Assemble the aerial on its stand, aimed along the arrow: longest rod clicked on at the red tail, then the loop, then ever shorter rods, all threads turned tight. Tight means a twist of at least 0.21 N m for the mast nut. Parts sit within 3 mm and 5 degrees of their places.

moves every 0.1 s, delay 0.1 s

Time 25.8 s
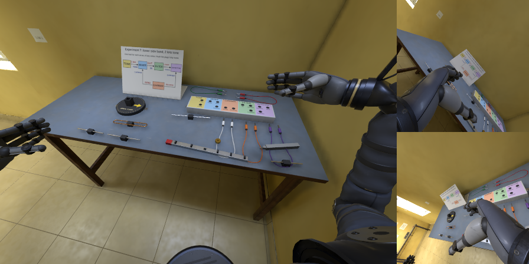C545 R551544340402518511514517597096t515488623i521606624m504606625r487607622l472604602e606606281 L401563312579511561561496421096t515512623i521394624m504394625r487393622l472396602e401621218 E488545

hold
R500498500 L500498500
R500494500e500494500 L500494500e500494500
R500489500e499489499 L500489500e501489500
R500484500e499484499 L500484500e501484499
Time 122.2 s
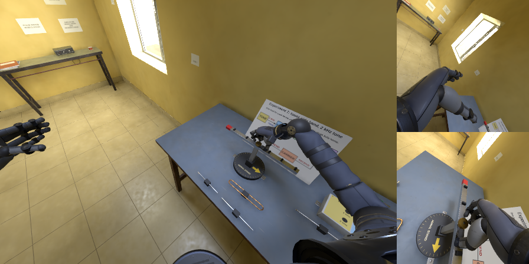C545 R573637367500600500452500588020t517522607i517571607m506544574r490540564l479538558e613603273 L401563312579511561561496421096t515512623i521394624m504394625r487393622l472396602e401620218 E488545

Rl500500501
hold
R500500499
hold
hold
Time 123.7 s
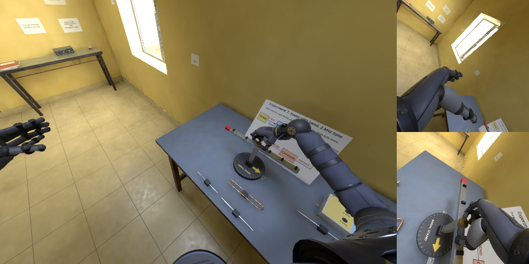C545 R573637366500600500452500588011t518528606i520564607m506544572r490540564l479539558e613603273 L401563312579511561561496421096t515512623i521394624m504394625r487393622l472396602e401620218 E488545

R499499499500501500500t502524488i502478487m500500497r500500497l500500498
R500499499500508500500t502523489i504478488m500500497r500500497l500500498
R500499500500516500500m500500497r500500497l500500498e493509496
R500499500500519500500i503477487m500500497r500500497l500501498
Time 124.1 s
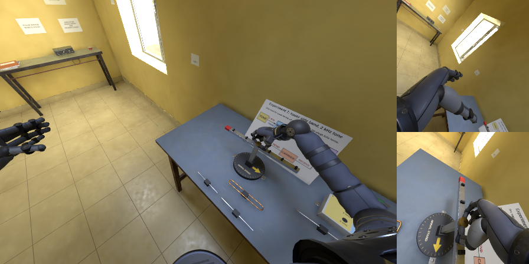C545 R573637366500600500460500592010t517529606i519564607m506544569r490540561l479540555e613603272 L401563312579511561561496421096t515512623i521394624m504394625r487393622l472396602e401620218 E488545

R500500500500519500500
R500500500500519500500m500500497r500501497l500501498
R501500500500520499500t506523487m500500497l500501498
R501500500500520499500
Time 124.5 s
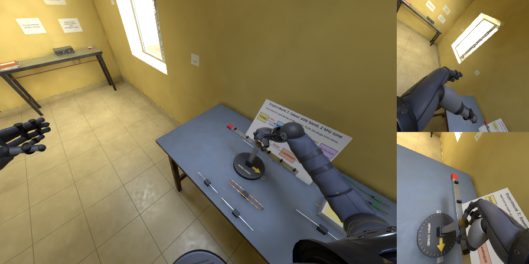C545 R573637366499600500489500599010t514529606i519564607m507544565r490541558l478541553e609608271 L401563312579511561561496421096t515512623i521394624m504394625r487393622l472396602e401620218 E488545

R500500500500519500500
R500500500500519500500m500501499r499501499l500501499
R500500500500518500500
R501500500500512500500
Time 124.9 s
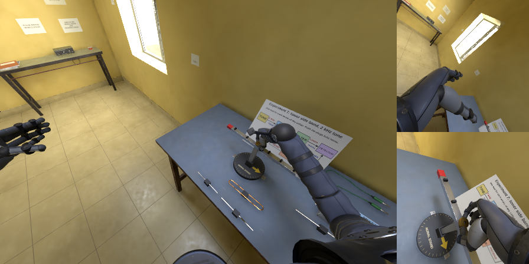C545 R573637366499600500518500598010t514529606i519564607m507545563r490542556l478542551e603613272 L401563312579511561561496421096t515512623i521394624m504394625r487393622l472396602e401620218 E488545

hold
hold
R501500500499508500500
R501500500499517500500
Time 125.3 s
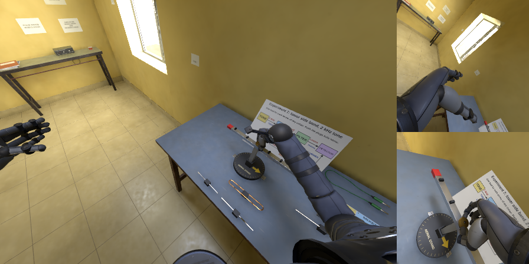C545 R573637366500600500526500597010t514530606i519564607m507545563r490542556l478542551e601614272 L401563312579511561561496421096t515512623i521394624m504394625r487393622l472396602e401620218 E488545

R500500500500520500500
R500500500500519500500t508523487r500501500
R501500500500512500500
hold
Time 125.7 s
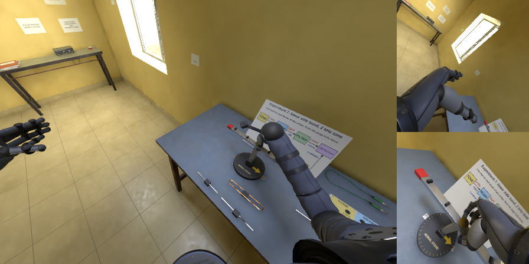C545 R573637366499600500550500586010t513530606i519564607m507545563r490542556l478542551e594617275 L401563312579511561561496421096t515512623i521394624m504394625r487393622l472396602e401620218 E488545

Rt510523487
hold
R500500501500502500500t511525485i504476485
R500500501500507500500t511526484i504475484
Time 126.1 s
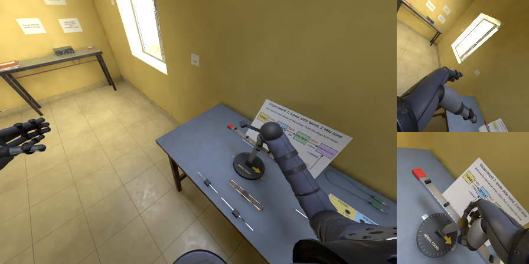C545 R573637366499600501552500586010t513530606i519564607m507545563r490543556l478542551e593618276 L401563312579511561561496421096t515512623i521394624m504394625r487393622l472396602e401620218 E488545

R500500500500513500500
R501500500499516500500
R501500500499517500500
R500500500500517500500
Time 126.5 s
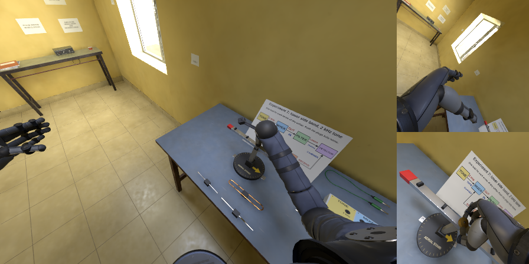C545 R573637366499600500566500575010t514529606i518564607m507545563r490543556l478542551e589619278 L401563312579511561561496421096t515512623i521394624m504394625r487393622l472396602e401620218 E488545

R500500500500516500500
R501500501500511500500
hold
hold
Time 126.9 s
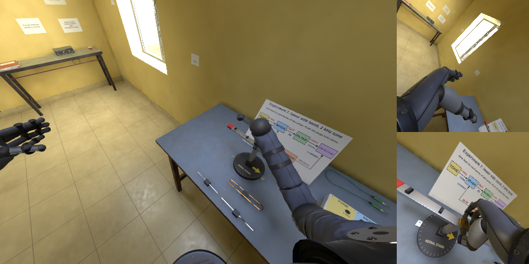C545 R573637366499600501578500562010t513530606i518564607m507545563r490543556l478542551e583620281 L401563312579511561561496421096t515512623i521394624m504394625r487393622l472396602e401620218 E488545

R501500500
Rt509521489i503480490
Rt504508497i501492497
Rt500499500i499500500
Rt500498500i499501500
Rt500496499i499502499
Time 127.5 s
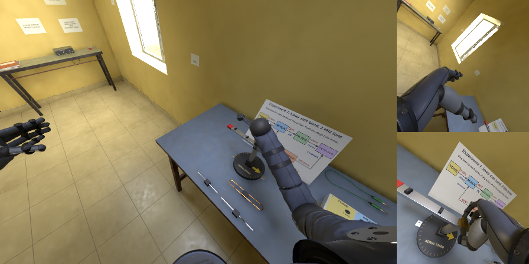C545 R573637366500600501579500562011t512529607i519565608m507545563r490543556l478542551e583620281 L401563312579511561561496421096t515512623i521394624m504394625r487393622l472396602e401620218 E488545

Rt500496500i500503499
Rt501490501i499510499m500499505r500499502l501498503
Rt503492500i499508500m500499506r500498506l501497504
Rt503496499i499505500m500500506r500499504l500498504
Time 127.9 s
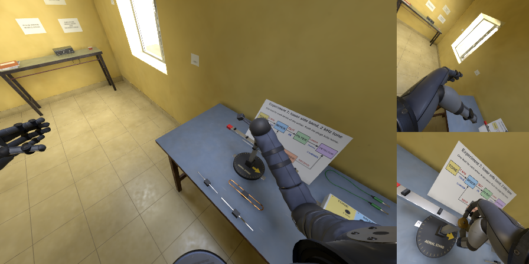C545 R573637366499600500579500561019t513523607i518569607m507545564r490543557l478542551e583620281 L401563312579511561561496421096t515512623i521394624m504394625r487393622l472396602e401620218 E488545

Rm500500506r500499503l501498503
Rt501501500i499500500m500500505r500500502l501498503
Rm500499504l501499503
R500499500r500500502
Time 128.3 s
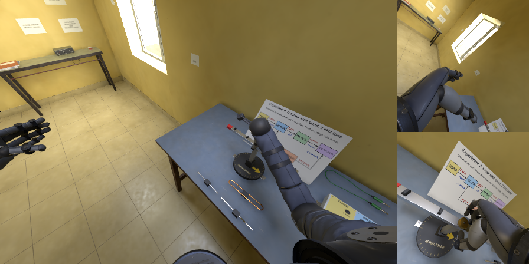C545 R573637366499600500579500561025t515519606i517574607m507544572r490541561l479539556e583620281 L401563312579511561561496421096t515512623i521394624m504394625r487393622l472396602e401620218 E488545

Rm500500501r500500502
R500498500r500500502l500500501
R500491500r500500502
R500484500l500501501
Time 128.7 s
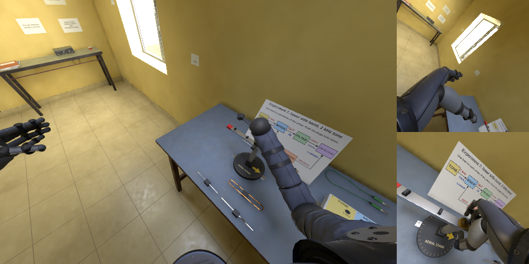C545 R573636366499600500579500561025t516519607i516574607m506544574r490541564l479538558e583619282 L401563312579511561561496421096t515512623i521394624m504394625r487393622l472396602e401620218 E488545

R500482500
R500484500r500500501
R501489500
hold
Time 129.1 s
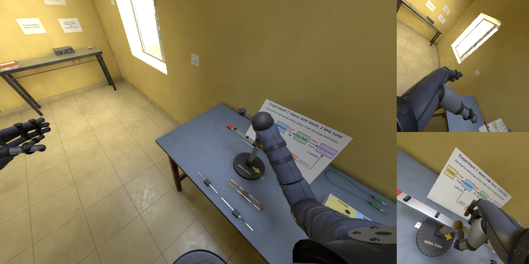C545 R573630366499600501579500561025t516519607i516574607m506544574r490541565l478539559e583618285 L401563312579511561561496421096t515512623i521394624m504394625r487393622l472396602e401620218 E488545

R500499500
hold
hold
R510498502501499500500
R521497505502499501500
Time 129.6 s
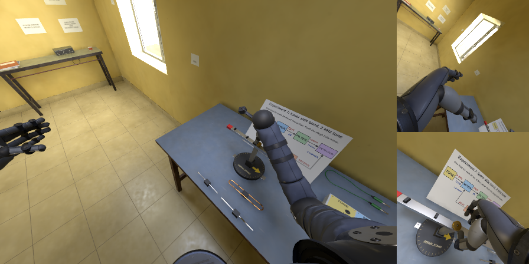C545 R573628366499600500579500561025t516519607i516574607m506544574r490541566l478539559e583618285 L401563312579511561561496421096t515512623i521394624m504394625r487393622l472396602e401620218 E488545

R532496507503499501500
R538494508503498501500e522492494
R536489506501499500500
R530485503499501499500
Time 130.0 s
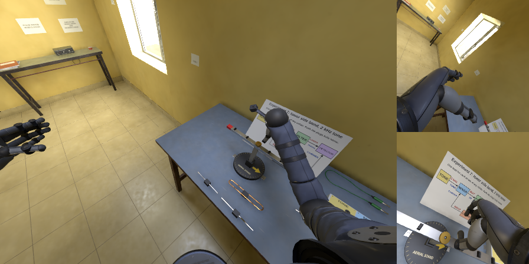C545 R586626369498600504578499563025t516519607i516574607m506544574r490541566l478539559e590616283 L401563312579511561561496421096t515512623i521394624m504394625r487393622l472396602e401620218 E488545

R523487504498502499500
R517491505497502499500
R509495503
R503498501
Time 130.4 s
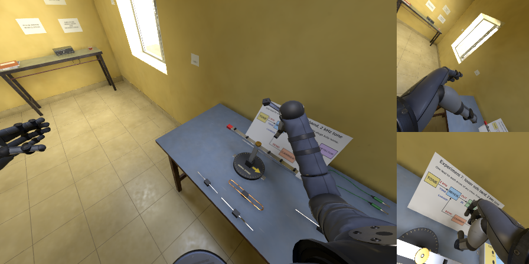C545 R597621371499600501579500561025t516519607i516574607m506544574r490541566l478539559e595611286 L401563312579511561561496421096t515512623i521394624m504394625r487393622l472396602e401620218 E488545

hold
hold
B499500501
B491500506
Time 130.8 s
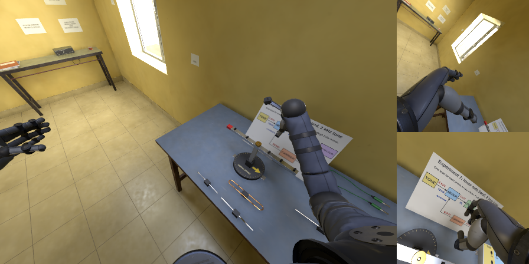C545 R597621371499600501579500561025t516519607i516574607m506544574r490541566l478539559e595611286 L401563312579511561561496421096t515512623i521394624m504394625r487393622l472396602e401620218 E488545

B477500516
R500498497500500500500 B462499526
L500497490 B452499533
B448498535
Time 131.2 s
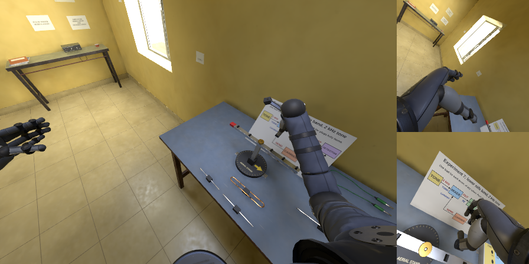C545 R597622370499600500579501561025t516519607i516574607m506544574r490541566l478539559e595610284 L401563311579511561561495421096t515512623i521394624m504394625r487393622l472396602e401620215 E488545

R500498497 B451499533
B460499527
B474499518
R501504506 L501502508 B489500508
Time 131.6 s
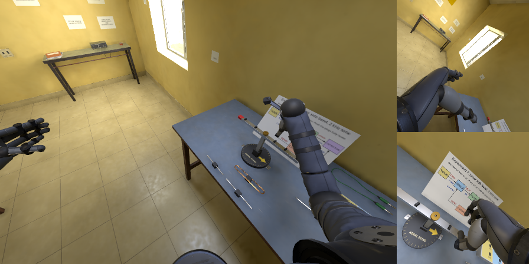C545 R597620372500600501579500561025t516519607i516574607m506544574r490541566l478539559e594611288 L401562312579511561562496421096t515512623i521394624m504394625r487393622l472396602e401621218 E488545

L500502507 B499500495
B502500487
R501501501 B501500479
B500500471
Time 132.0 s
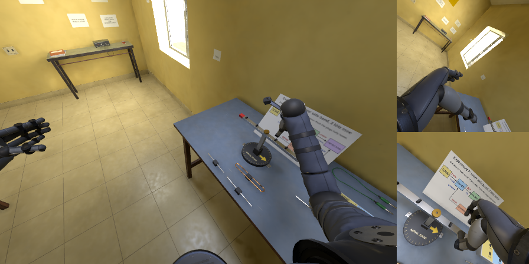C545 R597621371500600500579500561025t516519607i516574607m506544574r490541566l478539559e595611286 L401563312579511561562496421096t515512623i521394624m504394625r487393622l472396602e401620218 E488545

L502498497 B499500463
R502499498 L502499499 B499500456
B500500449
R500501501 B501500443
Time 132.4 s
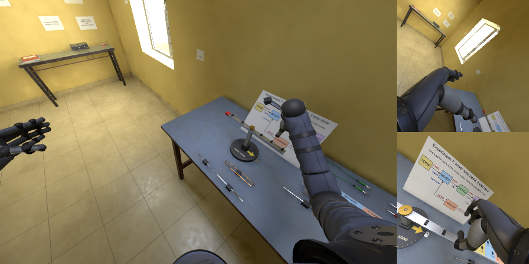C545 R598620371500600500579500561025t516519607i516574607m506544574r490541566l478539559e595611287 L401563312579511561561496421096t515512623i521394624m504394625r487393622l472396602e401620219 E488545

B500500437
R501500499 B500500432
L502499499 B500500428
B500500425
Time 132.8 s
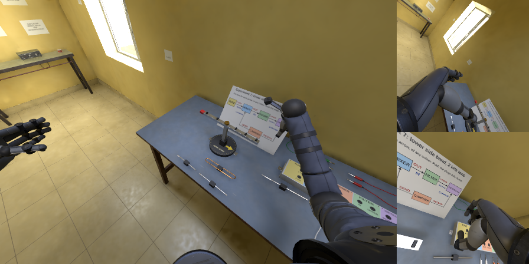C545 R598621371500600500579500561025t516519607i516574607m506544574r490541566l478539559e595611286 L401563312579511561561496421096t515512623i521394624m504394625r487393622l472396602e401620218 E488545

B500500422
R500500500 B500500420
B500500420
B500500420
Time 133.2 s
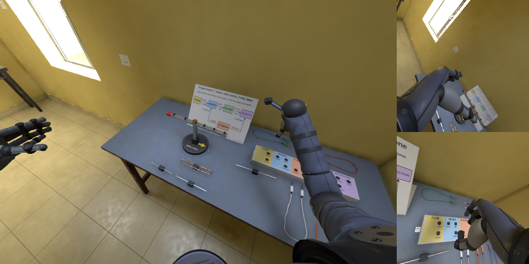C545 R598621371499600500579500561025t516519607i516574607m506544574r490541566l478539559e595611286 L401563312579511561561496421096t515512623i521394624m504394625r487393622l472396602e401620218 E488545

B500500421
B500500422
B500500425
B500500429
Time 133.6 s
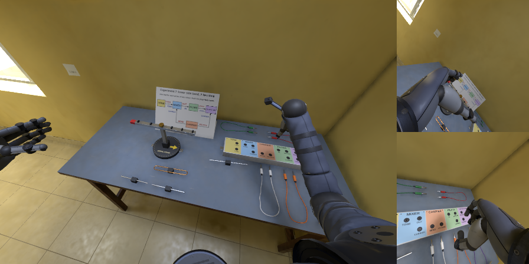C545 R598621371499600500579500561025t516519607i516574607m506544574r490541566l478539559e595611286 L401563312579511561561496421096t515512623i521394624m504394625r487393622l472396602e401620218 E488545

B500500435
R499500500 B500500440
L499500499 B500500445
B500500451
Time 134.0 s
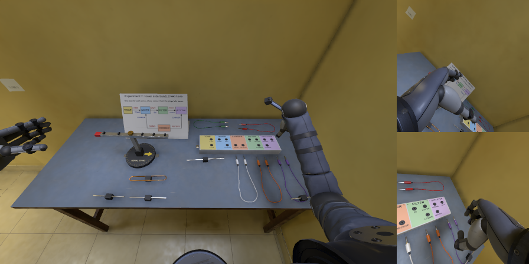C545 R598621371499600500579500561025t516519607i516574607m506544574r490541566l478539559e595611286 L401563312579511561561496421096t515512623i521394624m504394625r487393622l472396602e401620218 E488545

B500500459
B500500467
R499499500 L499500499 B500500474
B500500482
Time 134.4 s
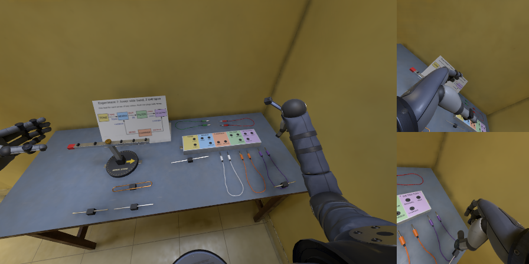C545 R598621371499600500579500561025t516519607i516574607m506544574r490541566l478539559e595611286 L401563312579511561561496421096t515512623i521394624m504394625r487393622l472396602e401620218 E488545

R498500501 L499500499 B500500491
L499500499
hold
hold
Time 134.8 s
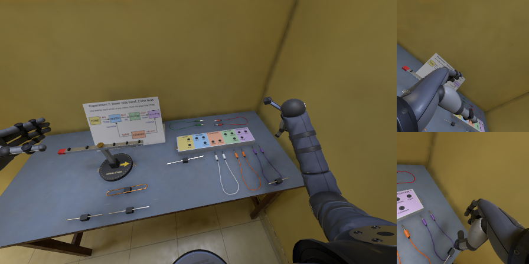C545 R597621371499600500579500561025t516519607i516574607m506544574r490541566l478539559e594611286 L401563312579511561561496421096t515512623i521394624m504394625r487393622l472396602e401620218 E488545

hold
hold
hold
Li499500500m500507500r500502500
Li497500500m500533494r500520501l501508504
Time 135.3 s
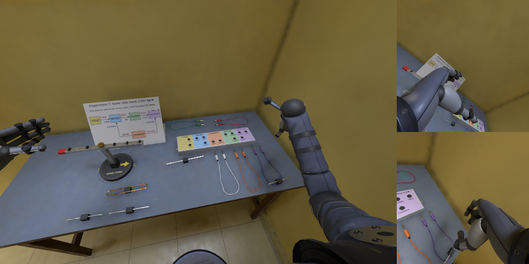C545 R597621371499600500579500561025t516519607i516574607m506544574r490541566l478539559e595611287 L401563312579511561561496421096t515512623i521394624m504394625r487393622l472396602e401620218 E488545

Li495500500m501556473r501552487l503537506
Li495500500m502552456r502563458l507561486
Lm502530459r502544447l507556457
Lm501509477r502517459l505529452
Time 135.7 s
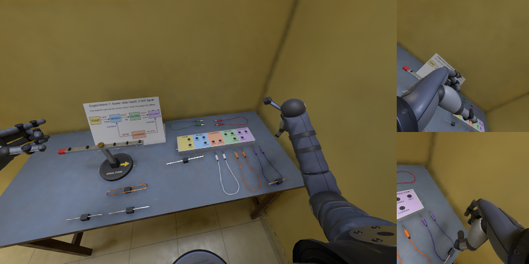C545 R597621371500600500579500561025t516519607i516574607m506544574r490541566l478539559e595611287 L401563312579511561561496421073t515512623i516395624m505452592r489454597l475447602e401620218 E488545

Lm501502492r501502485l501505470
Lm500501495r500500498l500499492
Lm500500496r500500498l500500498
hold
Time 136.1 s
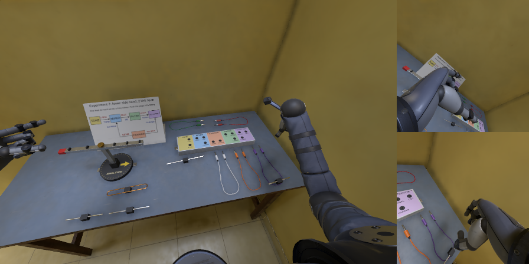C545 R597621371500600500579500561025t516519607i516574607m506544574r490541566l478539559e595611287 L401563312579511561561496421072t515512623i515395624m506456577r490460570l479461561e401620218 E488545

hold
Lr500500498l500499499
hold
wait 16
L508511506499501502500t500496501i500509502
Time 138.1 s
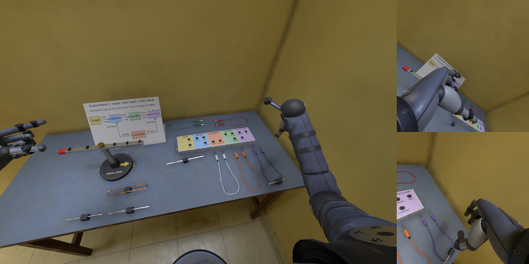C545 R597621371500600500579500561025t516519607i516574607m506544574r490541566l478539559e595611287 L401563312579511561561496421072t515512623i515395624m506456575r490460566l478461560e401620218 E488545

L516522513498502505500t500488502i500517502
L523531517497503507500t500489501i500516501
L527537520496504508500t500487500i500512500
L528538522496504508500t500490500i500511500
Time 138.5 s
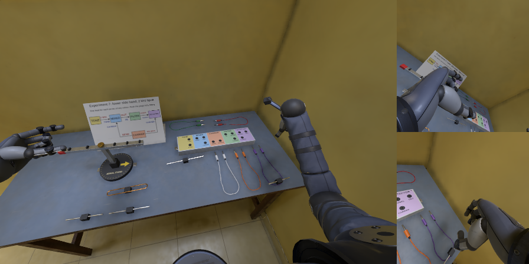C545 R597621371500600500579500561025t516519607i516574607m506544574r490541566l478539559e595611287 L407572317579518558559498420055t515503625i515410626m506456575r490460566l478461560e404622218 E488545

L527538522497504508500t500488500i500512500
L527539521497504509500t500487500i500512500
L528539521496504509500t500489500i500505500
L528538521496504509500t500490500i500505500e513506510
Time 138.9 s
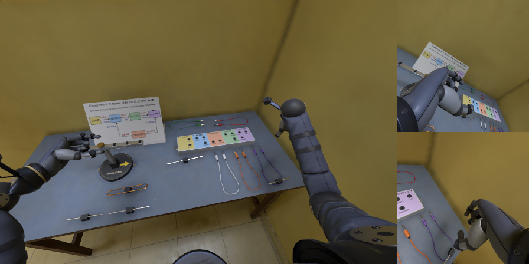C545 R597621371500600500579500561025t516519607i516574607m506544574r490541566l478539559e595611287 L421592327580533550553501415032t515487625i515424626m506456575r490460566l478461560e410625220 E488545

L528538522496504509500t500497500i500507499m500500499
L528538522496504508500t501481496i502524494m500500497r500500498l501500498
L528538521496504508500t500497500i499500500m500501500r500499500l501500500
L528539521496504509500t501484496i502511497m500500499r500499498l500500499
